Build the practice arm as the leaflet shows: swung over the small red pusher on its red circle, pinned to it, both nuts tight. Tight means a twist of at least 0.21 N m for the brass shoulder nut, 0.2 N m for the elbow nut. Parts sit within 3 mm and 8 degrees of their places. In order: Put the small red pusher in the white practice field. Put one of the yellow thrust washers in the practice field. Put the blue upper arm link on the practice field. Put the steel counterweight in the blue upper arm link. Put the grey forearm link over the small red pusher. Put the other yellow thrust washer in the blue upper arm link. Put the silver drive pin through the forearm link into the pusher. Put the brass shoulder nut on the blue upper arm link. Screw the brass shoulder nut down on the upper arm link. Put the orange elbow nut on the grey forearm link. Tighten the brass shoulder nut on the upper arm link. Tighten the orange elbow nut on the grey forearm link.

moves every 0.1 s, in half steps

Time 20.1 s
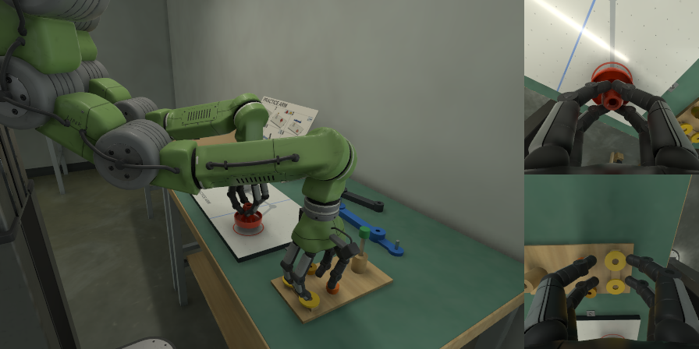C522 R527603362500600500413500451041t518472647i518528647m482528647r482472647e450541365 L493599426500600501586501448000t520507644i518492644m482493644r482509645e418543444

L498502501
hold
L498498501499500498500
hold
hold
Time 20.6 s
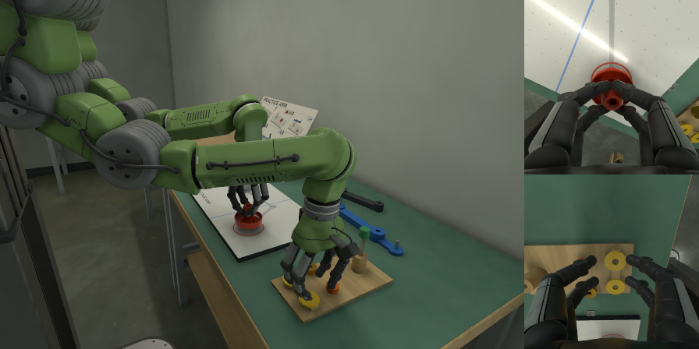C522 R527603362500600500413500451041t518472647i518528647m482528647r482472647e450541365 L493599426501600500586500448000t520507644i518492644m482493644r482509645e418543444

hold
hold
L497500503
L497500505
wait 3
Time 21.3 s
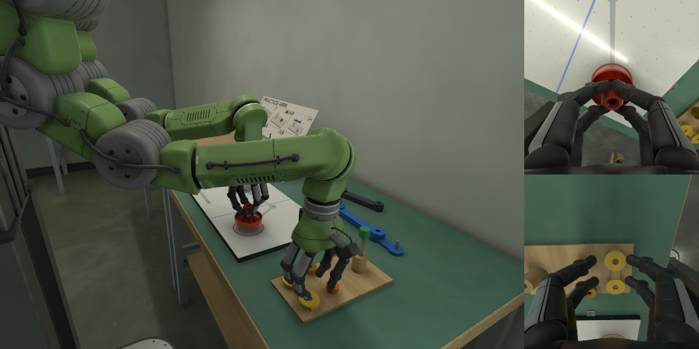C522 R527603362500600500413500451041t518472647i518528647m482528647r482472647e450541365 L493599426501600500586500448000t520507644i518492644m482493644r482509645e418544444

L499502504492500502500
L500504506487500504500
L500510506487500504500
L499514502
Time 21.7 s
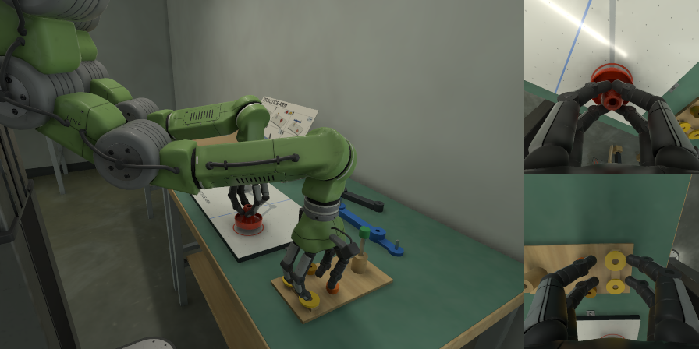C522 R527603362500600500413500451041t518472647i518528647m482528647r482472647e450541365 L493601427498600493586498448000t520507644i518492644m482493644r482509645e419544445

L496512501t499499499i500505498m500505498r500493497
L496508501t499508501i500494501m500494501r500504500
L496504501t499514502i500487502m500487502r500511501
Lt499514502i500485502m500485502r500513501
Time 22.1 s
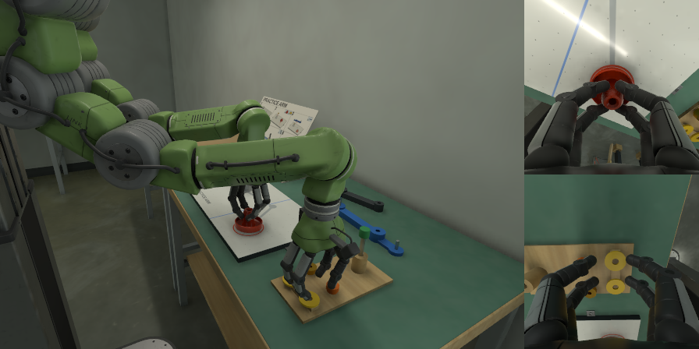C522 R527603362500600500413500451041t518472647i518528647m482528647r482472647e450541365 L493603427498600493586498448011t519514645i518487645m482488645r482513645e418544446

Lt499510501i500488501m500488501r500512501
L498498501t500503501i500495501m500495501r500505501
Li500499500m500499500
Lt500499500i500501500r500499500
Lm500501500
Lr500499500
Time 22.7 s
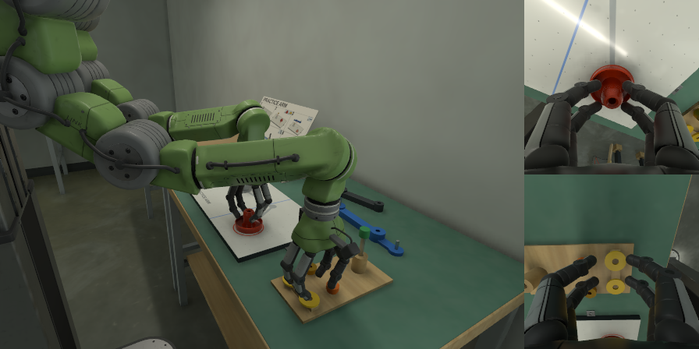C522 R527603362500600500413500451041t518472647i518528647m482528647r482472647e450541365 L493603427498600493586498448029t518522647i518477647m482478647r482523646e418545446

R496500499
R493508496
R488518495
R490528494
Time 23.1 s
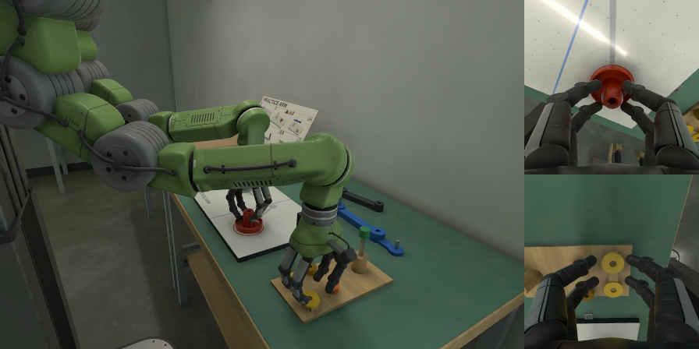C522 R526606361500600500413500451041t518472647i518528647m482528647r482472647e449542365 L493603427498600493586498448029t518522647i518478647m482478647r482522647e418545446

R493534498
R498526501
R498516501
hold
